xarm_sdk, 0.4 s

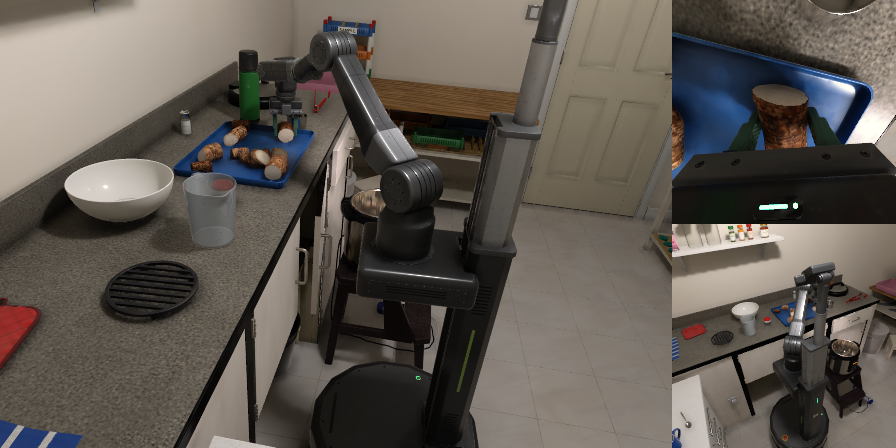R 488 -547 1015, 0 1 -100, -97 -26 0, 59. Base. Camera 154 1137 1640, 7 -86 -50, -99 -11 6
arm.set_servo_cartesian([488.4, -547.4, 1015.1, 179.9, 0.3, -74.9])
arm.set_gripper_position(453)
base.move(0.0, 0.0, 0.0)

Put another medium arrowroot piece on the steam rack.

arm.set_servo_cartesian([488.4, -547.5, 1014.9, 179.8, -0.1, -74.9])
arm.set_gripper_position(415)
